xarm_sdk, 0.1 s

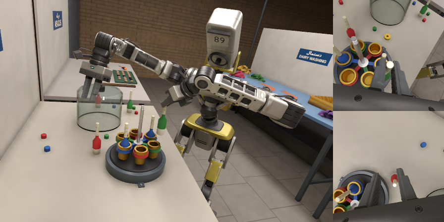R 547 -338 278, 34 0 -94, -1 -100 0, 30. L 384 -96 285, -22 -68 -71, -95 31 0, 12. Base. Camera 1072 220 571, -84 -38 -39, -46 87 16
right.set_servo_cartesian([546.9, -337.8, 278.0, -180.0, -19.9, -0.6])
right.set_gripper_position(233)
left.set_servo_cartesian([384.1, -95.9, 284.7, -180.0, -45.2, -107.9])
left.set_gripper_position(91)
base.move(0.0, 0.0, 0.0)

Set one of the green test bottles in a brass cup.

right.set_servo_cartesian([547.0, -337.9, 278.1, -180.0, -19.9, -0.6])
left.set_servo_cartesian([416.1, -95.6, 272.7, -180.0, -45.2, -106.4])
left.set_gripper_position(2)
